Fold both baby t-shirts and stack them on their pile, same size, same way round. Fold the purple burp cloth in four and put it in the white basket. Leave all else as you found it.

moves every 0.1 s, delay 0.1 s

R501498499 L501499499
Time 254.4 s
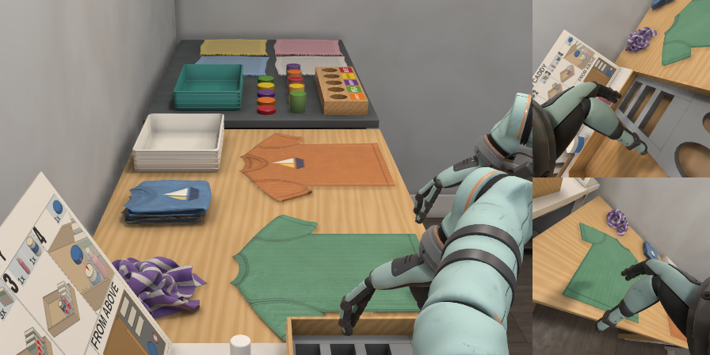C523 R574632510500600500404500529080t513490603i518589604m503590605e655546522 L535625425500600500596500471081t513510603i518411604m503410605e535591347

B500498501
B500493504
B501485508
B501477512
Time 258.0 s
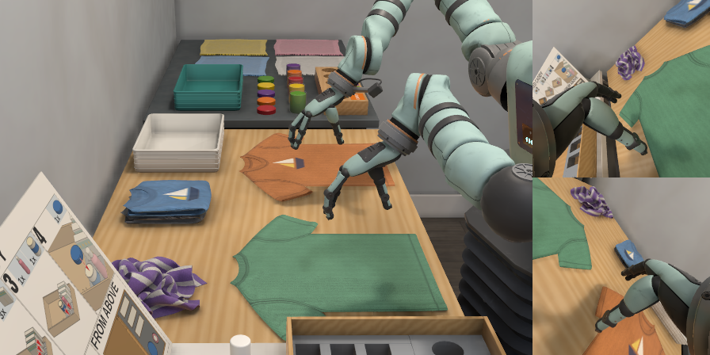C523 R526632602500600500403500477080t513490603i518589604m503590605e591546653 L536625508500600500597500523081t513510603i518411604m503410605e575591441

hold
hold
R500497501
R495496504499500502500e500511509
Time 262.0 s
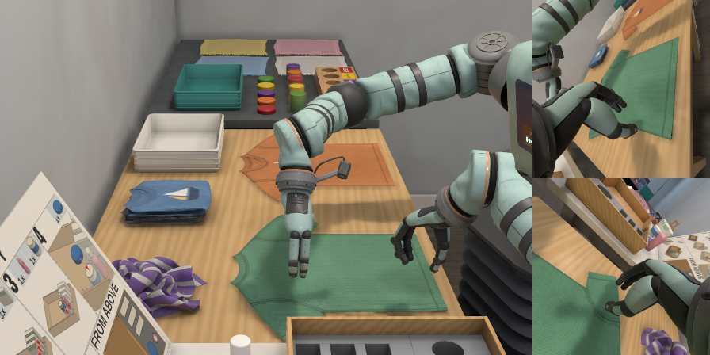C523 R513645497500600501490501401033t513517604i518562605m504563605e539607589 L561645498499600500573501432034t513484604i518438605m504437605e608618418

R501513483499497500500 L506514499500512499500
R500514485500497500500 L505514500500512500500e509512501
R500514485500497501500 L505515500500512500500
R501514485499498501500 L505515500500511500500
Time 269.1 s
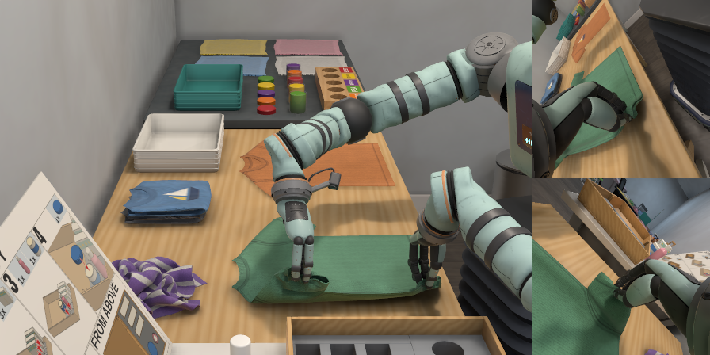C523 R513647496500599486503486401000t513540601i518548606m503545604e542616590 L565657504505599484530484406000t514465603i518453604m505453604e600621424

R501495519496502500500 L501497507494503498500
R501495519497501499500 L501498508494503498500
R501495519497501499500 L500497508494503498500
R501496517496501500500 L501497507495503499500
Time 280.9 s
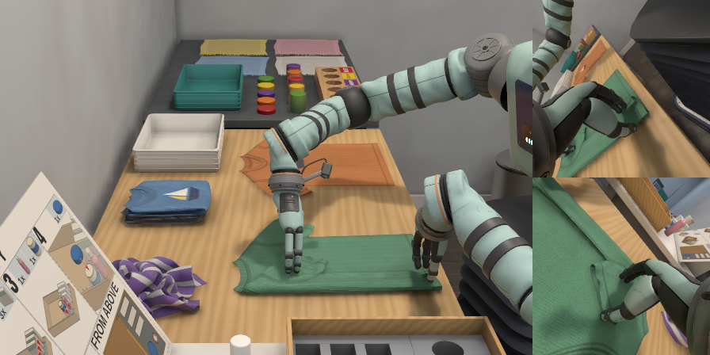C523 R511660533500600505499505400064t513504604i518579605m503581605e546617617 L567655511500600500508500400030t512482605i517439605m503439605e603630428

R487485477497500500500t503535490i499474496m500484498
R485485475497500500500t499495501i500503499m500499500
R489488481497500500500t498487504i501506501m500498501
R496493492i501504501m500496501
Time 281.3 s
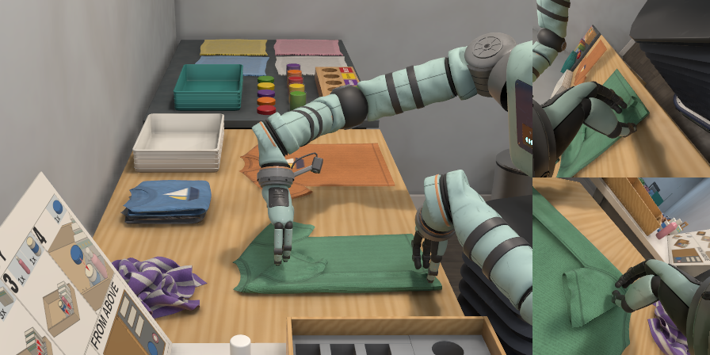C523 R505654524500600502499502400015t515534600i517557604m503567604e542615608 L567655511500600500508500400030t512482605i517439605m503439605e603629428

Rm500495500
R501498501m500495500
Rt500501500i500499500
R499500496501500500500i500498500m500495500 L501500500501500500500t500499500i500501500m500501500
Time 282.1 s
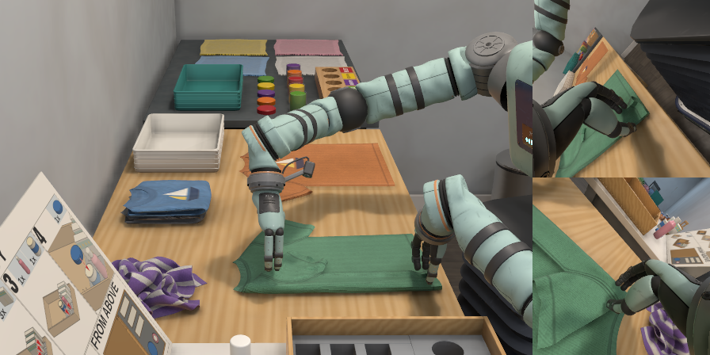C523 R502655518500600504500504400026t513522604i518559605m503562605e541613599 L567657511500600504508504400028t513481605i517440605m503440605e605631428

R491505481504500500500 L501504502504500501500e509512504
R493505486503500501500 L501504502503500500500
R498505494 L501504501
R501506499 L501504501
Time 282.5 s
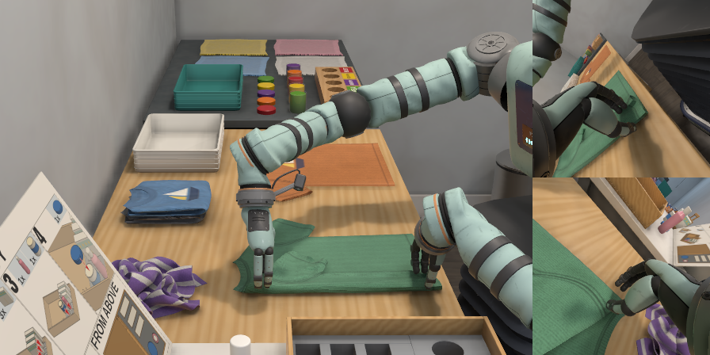C523 R498658510501599510500510401027t513519604i518559605m503560605e541611585 L566659512500599510508510401028t513481605i517440605m503440605e609636429

R501507502 L501504501
R501506502 L501505501
R501506501 L501506501
R501505500 L501505501
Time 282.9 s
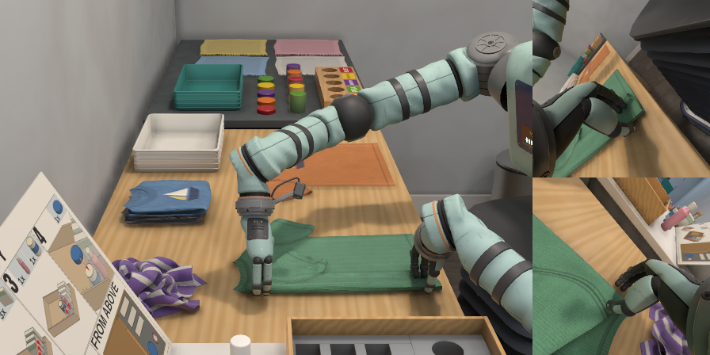C523 R497661510500599510500510401027t513519604i518559605m503560605e541613585 L566662512500599510508510401028t513481605i517440605m503440605e610637429

R502502500
hold
hold
Lt501500500
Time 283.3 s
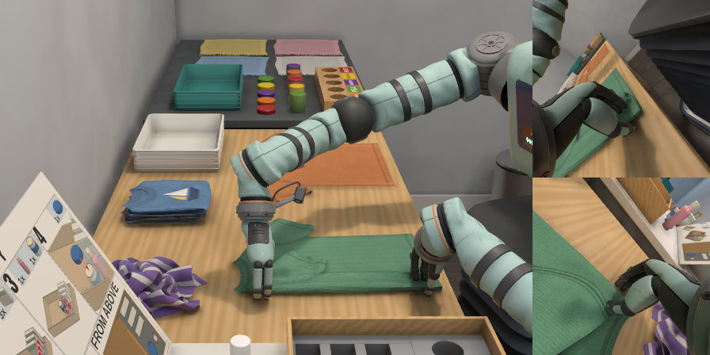C523 R498663509500599510500510401027t512519604i518559605m503559605e542613584 L567663512500599510508510401028t512481605i517440605m503440605e611637429

R501500502 L500501501t501497500i500502500
R501499503t501508498i500496499m500497499 L500501502t501490498i500506499m500503499
Rt502517496i499490498m500494499 L500501503t502481495i500512497m500506498
R500499503t503527491i499483495m500491497 L500500503t503471489i500518494m500510497
R501498503t503525490i499484494m500491497 L501499503t503471486i499520492m500511497
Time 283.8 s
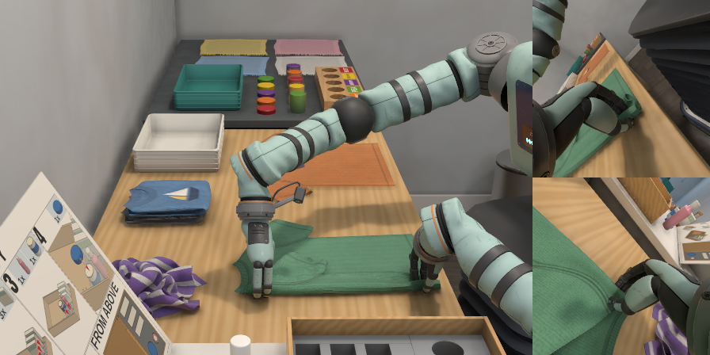C523 R497663510500599510500510401012t514529602i517553604m503555604e541614585 L566663513500599510508510401010t514469602i517448604m503444604e610638430

R501498503t502522490i500485494m500490497 L501498503m500509497
R501498503t502520490i500484494 Li499516493m501507498
R501497503t502520489i499483493m501493498 L501499502t504480490i501518493
R501497503t502522488i497482492m501491497 L501499503t504480489m501506498
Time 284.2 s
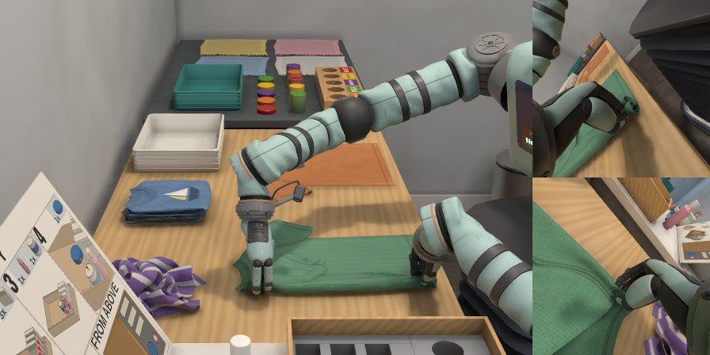C523 R497663511500599510500510401001t515536601i520549604m503550603e541614586 L566663513500599510508510401000t512462600i513450603m503451602e610638430

R501498503t502523487i497481491 L500498503t505479488i503519492m500507498
R501498503i498480491m500490496 L500498503t504478487i501520491m500508497
R501498503t501524486 Lt503477487
Rt502525486i497480491m500490496 L501499502i500521491
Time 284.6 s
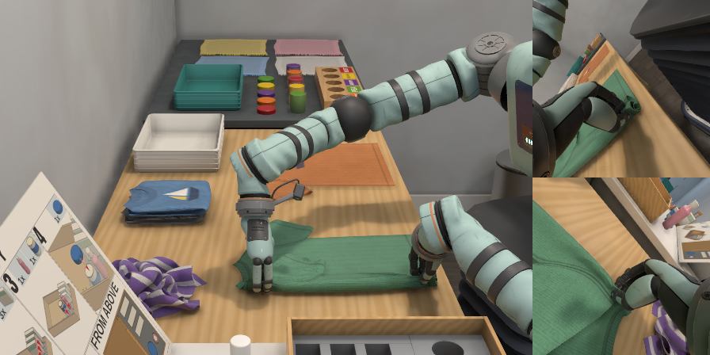C523 R497662512500599510500510401000t515536601i519549604m503548604e541614587 L566663514500599510508510401000t514463601i517451604m504454603e609638431

Ri497479490 Lm500507497
R502498501m501490496 Lt503476486i499522490
Rt503526485i499478489 Lt503475486i499522489m500507497
R501499501t502527485m501489495 Lm501507497
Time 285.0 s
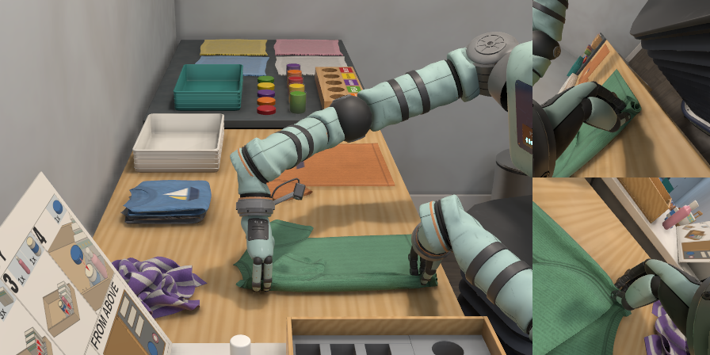C523 R498662512500599510499510401000t515535602i519548605m503547604e541614587 L566663514500599510508510401000t514463601i518451605m503455602e609638431

Lt503474485
Ri499478489 Li498523489m501507497
Rt503528484
Ri499477489
Lt503473484i498523488m500508496
Ri498477488m501489494
R501498502i498477488m501488494
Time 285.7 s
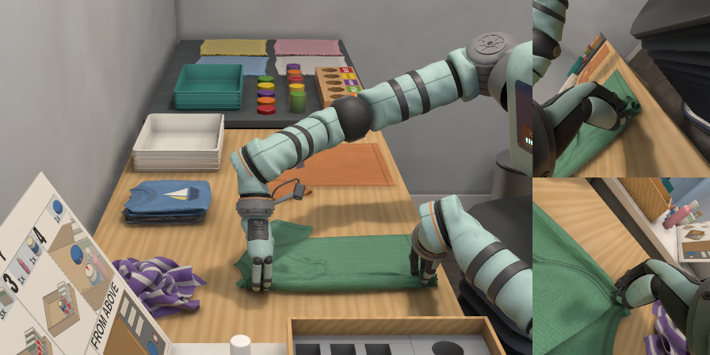C523 R497663512500599510500510401000t515535603i518548605m503547605e541614587 L566663515500599510508510401000t515463602i518451605m503456603e609638431

Li498524488
hold
R501499501t503529483
Rm503490495
Ri498476488 Lt503472483
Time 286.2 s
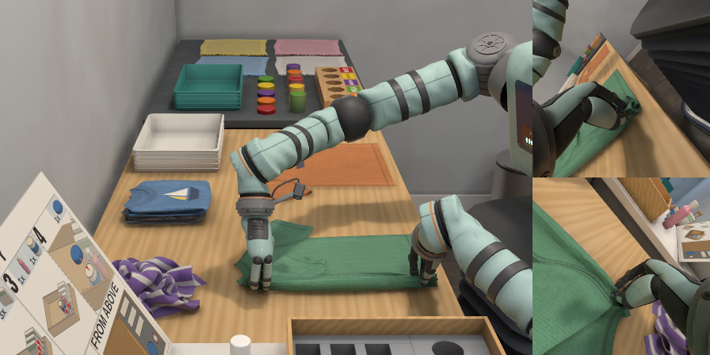C523 R497662512500599510500510401000t515535603i518548605m501545604e541614587 L566663514500599510508510401000t515462602i518452606m503457603e609638431

hold
hold
R501495503m502489494 L501496502499500500500m501508496
R501489505499500500500 L502490505497500500500
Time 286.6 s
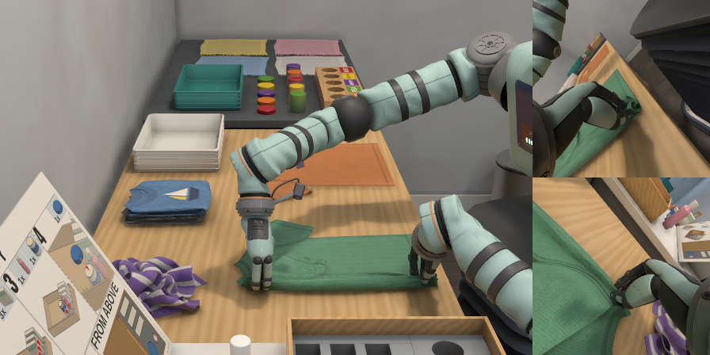C523 R497662512500599510500510401000t515535603i518548606m503546605e541614587 L566662515500599510508510401000t515462602i518451606m503457603e609638431

R501485507498500500500 L502486507496500500500i498525487
R501484508497500500500 L501484508496500500500
R501485508497500500500 L501484508495500500500i498525487
R501485508498500500500 L502485507495500500500
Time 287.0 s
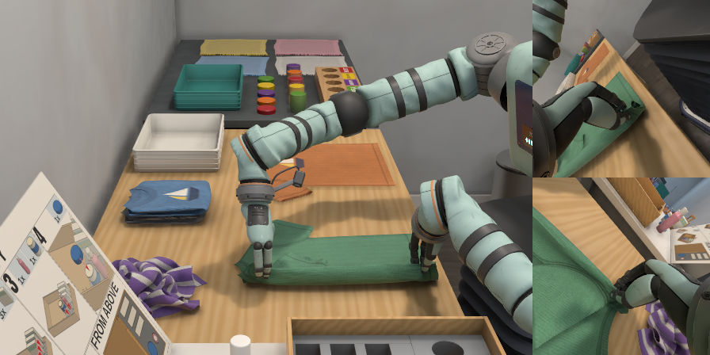C523 R497657515500600507499507400000t516535603i518548606m506546605e540613592 L566657517500600504508504400000t515462602i517451606m503457603e603634432

R501484510497500500500e498493511 L502484509495500499500
R501482513496500500500e498494516 L501483513495500499500
R501482516496500500500 L501482515494500500500
R501483516495500500500 L501482516494500500500
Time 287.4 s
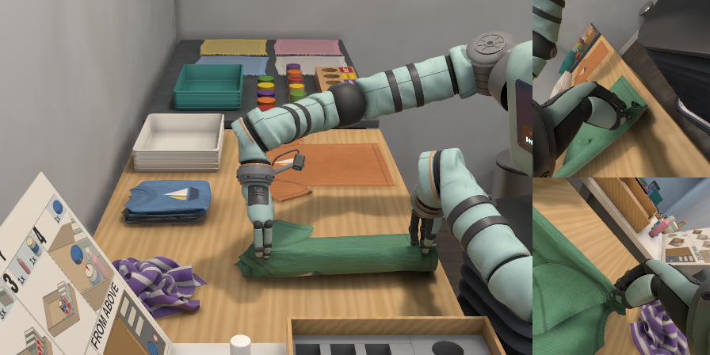C523 R497650519499600502499502400000t516535603i518548606m506546605e540610598 L567650521500600496508496400000t515462602i518451606m503457603e593628435

R500482516495500500500 L501482516494500499500
R501482516496500499500 L501482515494500499500e477482518
R501483517496500499500 L501484516495500499500
R501486518496500500500 L501486518495501500500
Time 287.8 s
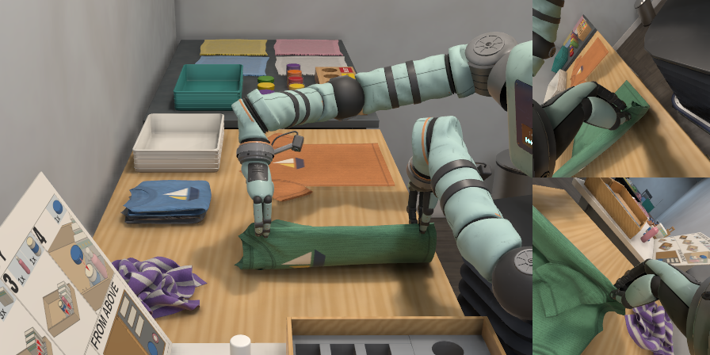C523 R497643526500600495499495400000t516535603i518548606m506546605e540609607 L567643528501599487508487401000t515462602i518451606m503457603e582619442

R501488519496500500500 L501488519494500500500
R501489520496500500500 L502489520494500499500
R501489520496500500500 L501489520495500500500
R501489520496500500500 L501488519495500500500
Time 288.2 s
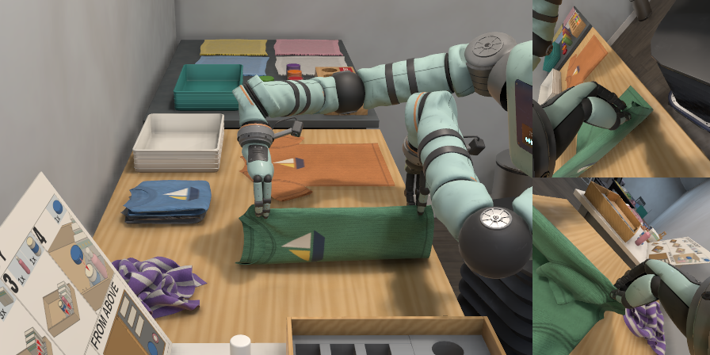C523 R497638535500599489499489401000t516535603i518548606m506546605e542609615 L567638536502597478508478403000t515462602i518451606m503457603e573610452

R501488519496500500500 L501488518495500500500
R501488519496500500500 L501489518495500500500
R501491514 L502491514496500500500
hold
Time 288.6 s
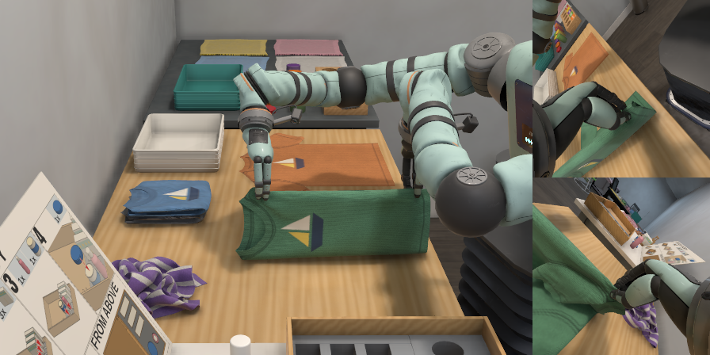C523 R497634543499599483499483401000t516535603i518548606m506546605e545609623 L567634544502595470508470405000t515462602i518451606m503457603e567601463

hold
R502498498
hold
hold
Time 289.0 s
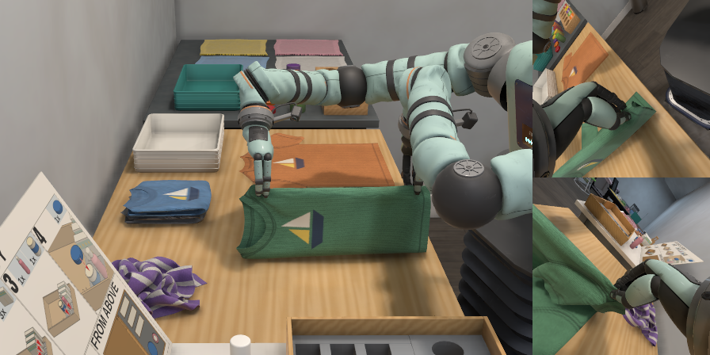C523 R497633544500599483499483401000t516535603i518548606m506546605e545608625 L567634545502595469508469405000t515462602i518451606m503457603e566599465

hold
hold
R501498498
hold
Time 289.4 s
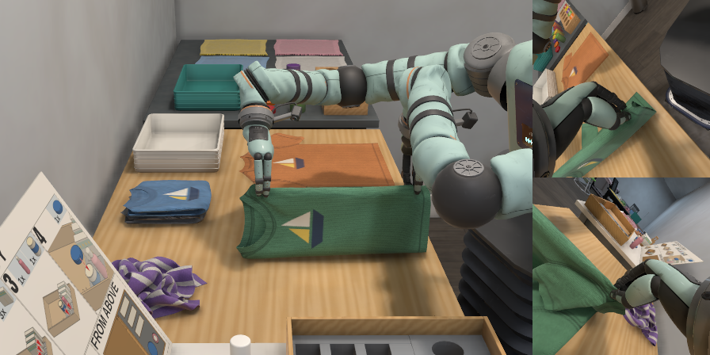C523 R497633544500599483499483401000t516535603i518548606m506546605e545608625 L567634545502595469508469405000t515462602i518451606m503457603e566599465

hold
R501499499499500500500
hold
hold
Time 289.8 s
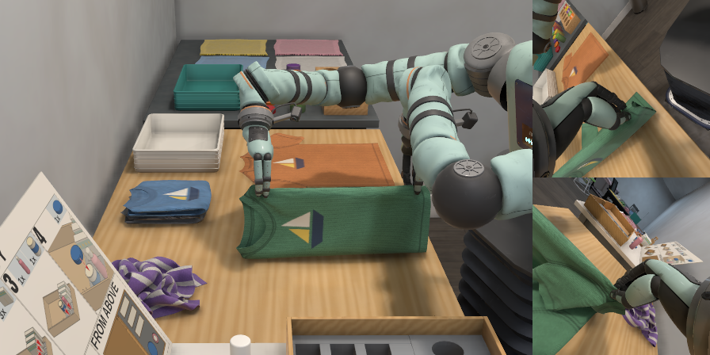C523 R497633543500598482499482402000t516535603i518548606m506546605e545609624 L567634545502595470508469405000t515462602i518451606m503457603e566599465

hold
hold
hold
hold
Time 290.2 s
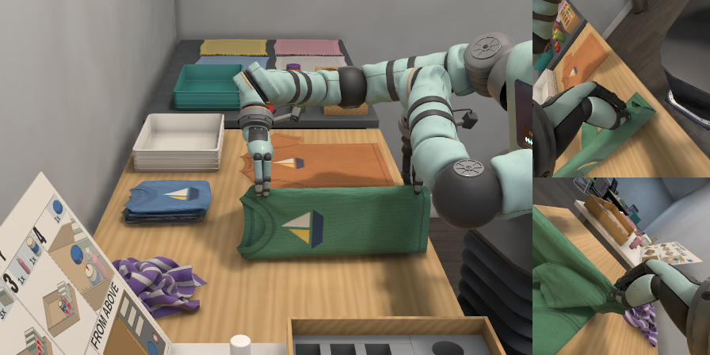C523 R497633543500598482499482402000t516535603i518548606m506546605e545609624 L567634545502595470508469405000t515462602i518451606m503457603e566599465

hold
hold
hold
hold
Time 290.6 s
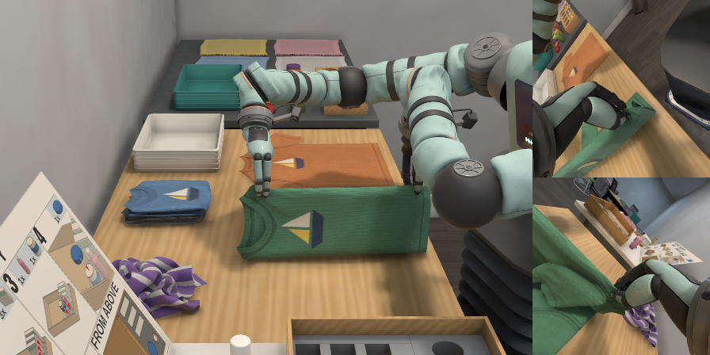C523 R497633543500598482499482402000t516535603i518548606m506546605e545609624 L567634545502595470508469405000t515462602i518451606m503457603e566599465

hold
R502500506499500500500 L501501507499499500500
R502503513497500500500 L501503515498499500500e497503518
R501504516495500500500 L501504519497499500500
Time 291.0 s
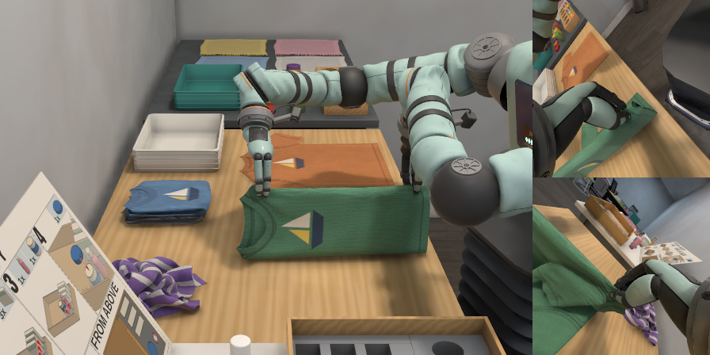C523 R498634545500598481499481402000t516535603i518548606m506546605e546609625 L567634547503595469508468405000t515462602i518451606m503457603e566599466

R501504516495500500500 L501505518
R501504515495500500500 L501505517498499500500
R501505513496500500500 L501504517498499500500
R501504514496500500500 L501504517498499500500
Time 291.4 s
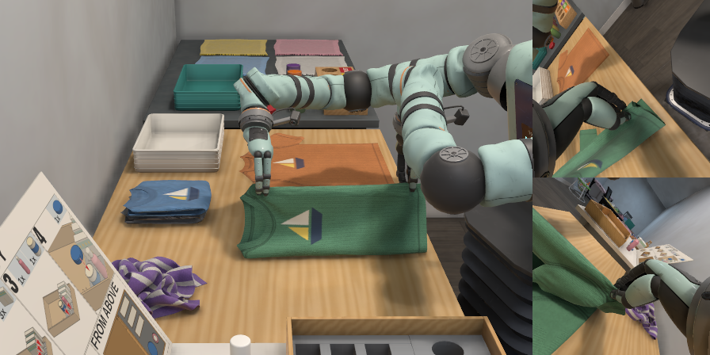C523 R497637552500596473499473404000t516535603i518548606m506546605e550613631 L567637555504593465509464407000t515462602i518451606m503457603e564599476

R502504514496500500500 L501504516498499500500
R502507513496500500500 L501506514498498500500
R501509512496500500500 L501509511498498500500
R501510511496500500500 L501510510499498500500
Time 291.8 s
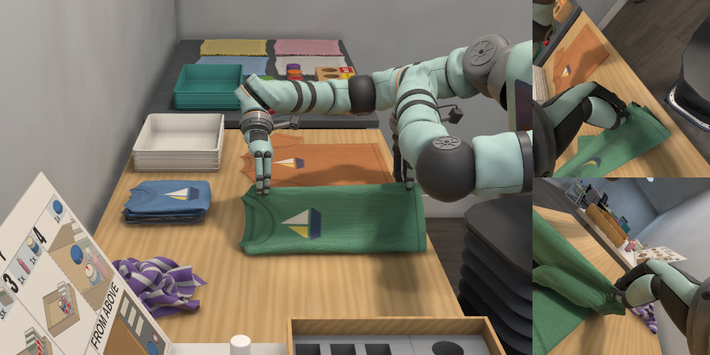C523 R498640558500595467499467405000t516535603i518548606m506546605e554616635 L566640562505592461511461409000t515462602i518451606m503457603e564598484

R501510510496500500500 L501510510499498500500
R501510510496500500500 L501510510498499500500
R501509511496500500500 L502509510498499500500
R502510511496500500500 L502509510498498500500e503508514
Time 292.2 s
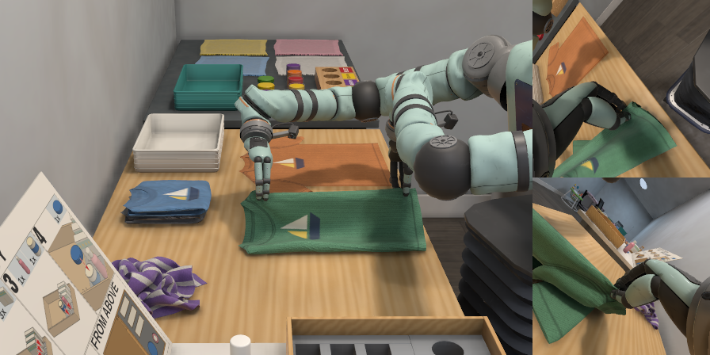C523 R497645563500592461499461408000t516536603i518548606m506546605e557620637 L566645567506591459513458410000t515462602i518452606m503457603e565600490

R501510511497500501500 L501510509498498500500
R501510509497500500500 L501510508498498500500
R501509508497500500500 L502510508e502499510
R502509508497500500500 L502510507499499500500e502497510
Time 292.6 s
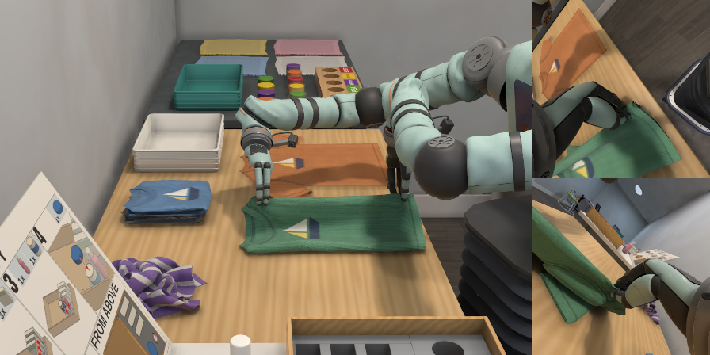C523 R498650568500590456499456410000t516536603i518548606m506546605e560624638 L567650571508589456516455412000t515462602i518452606m503457603e566603496

R502510508497500500500 L501509507499499500500e502498510
R501510507497500500500 L501509507499498500500e502498510
R501510507498500500500 L501510507499498500500e502499510
R501509506498500501500 L501509505e502499509
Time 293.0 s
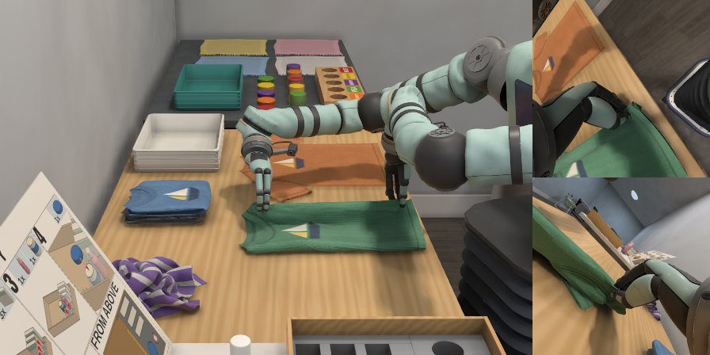C523 R498655571500588452499452412000t516536603i518548606m506546605e563627638 L567655574510588454517453413000t515462602i518452606m503457603e567601500

R501507505 L501508505e502499507
R501507504499500500500 L501507504e502499507
R502507504 L502507503e502500506
L501504502
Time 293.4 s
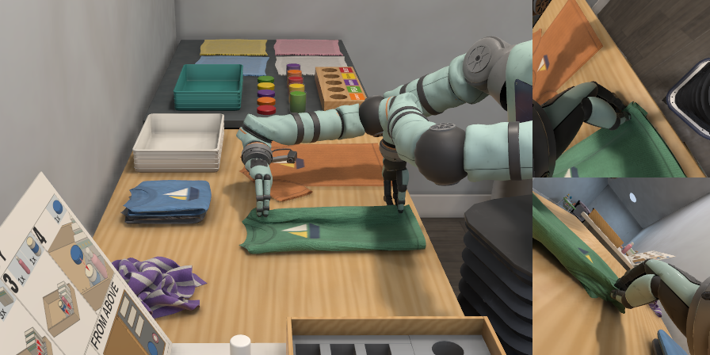C523 R498659573500587450499450413000t516536603i518548606m506546605e564629638 L567659577510588454518453413000t515462602i518452606m503457603e568600503

R501500500
hold
hold
hold
hold
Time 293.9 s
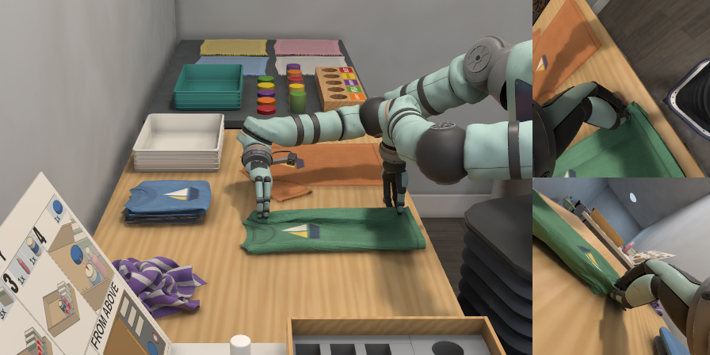C523 R498660574500587450499450413000t516536603i518548606m506546605e564630637 L567660577510588454518453413000t515462602i518452606m503457603e568600504

hold
R501500504 L502500502
R501501507 L502502504e501497507
hold
R501499501
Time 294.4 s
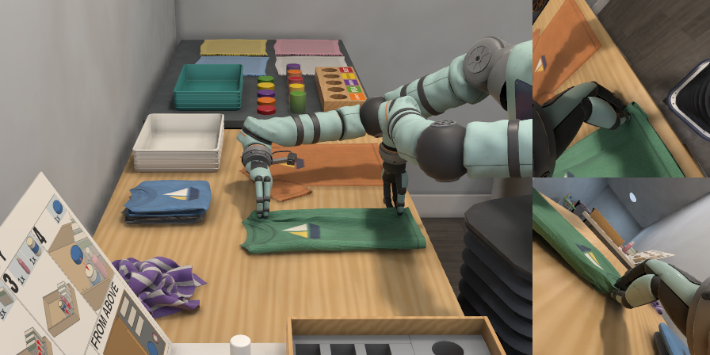C523 R498661576500587450499450413000t516536603i518548606m506546605e565630638 L567661578510588454518453413000t515462602i518452606m503457603e569600505

hold
L501499499
hold
hold
R502498498t501526486i498478489m499490495 L501497498t502475486i499523489m501506497
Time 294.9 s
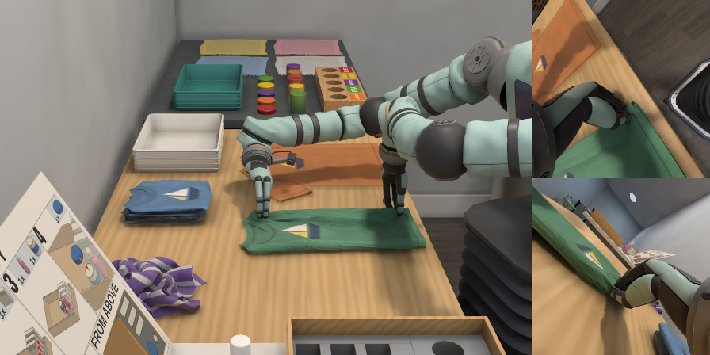C523 R498661576500587450499450413000t516536603i518548606m506546605e565630638 L567661578510588454518453413000t515462602i518452606m503457603e568599506

R502497497t499514494i498487494m499495497 L502497497t500487494i499514494m500501499e499493500
R501496496t497494501i499502499m498506500 L502497496t499507501i500499499m500491502e498490500
R501496496t497494501i500501499m498503500 L502497496t498508502i501500500m500494502e498491500
Rt497487502i501507500m498509501 L502497498t498515502i501494500m500488502e499493501
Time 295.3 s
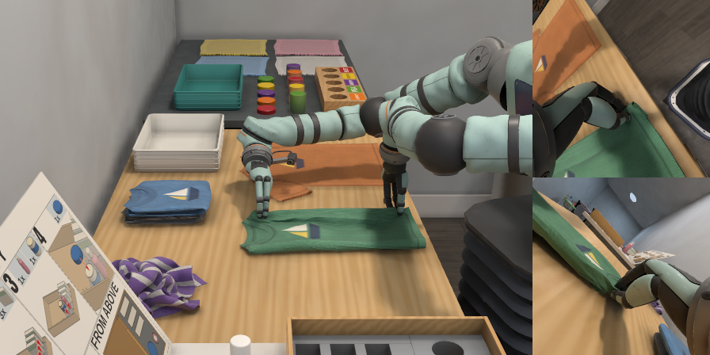C523 R498660575500587450499450413000t515535603i517549605m505547605e564630638 L567661578509588454518453413000t514463603i517451606m503455603e568596505

R501497499t497483501i501511500m499510500 Lt499517501i500489500m500488501
Rt499489500i501509500 Lt500511500i500491499m500491500e501509499
Rt500496500i500504500m500504500 Lt500505500i500495500m500496500e503523497
Le505530497
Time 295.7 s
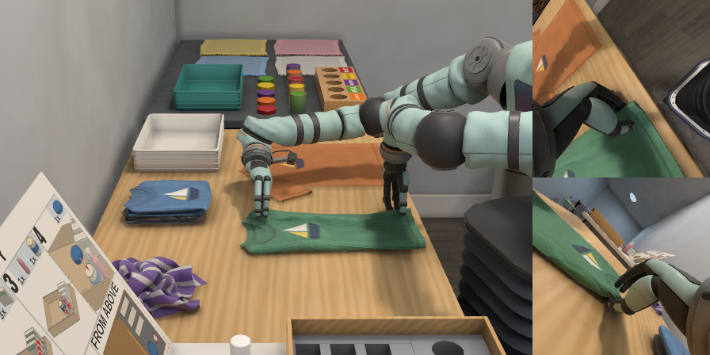C523 R498660575500587450499450413025t512520605i518558605m503558605e564630638 L567660577510588454518453413025t513480604i518443605m503441605e568596505

R501497500t501499500i500502500m500502500 L501498500t500502500i500498500m500499500e505524500
R501496501 L501496501e502508502
R501493504 L501493503e500493505
R502490506t500499500 L501490505m500499500e499484508
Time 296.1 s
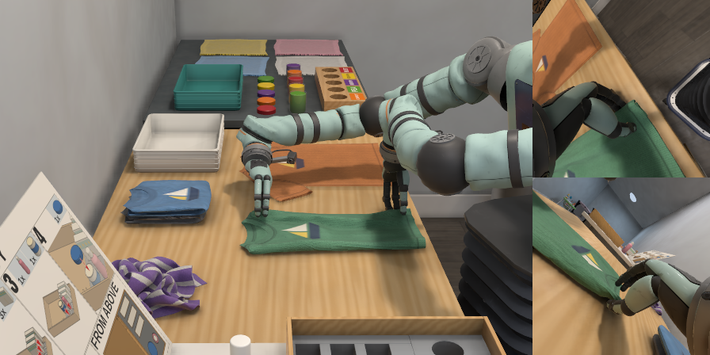C523 R498660575500587450499450413028t513519604i518560605m503560605e564630638 L567660578510588454518453413029t513481604i518440605m503440605e569604504

R502486507 L500487507e500484509
R502484507 L500484506e501494507
R503481507503501500500t500498500i500502500m500502500 L499481501503499501500t500502500i500498500m500498500e498499497
R506480507510503500500 L497481491508498502500e492494478
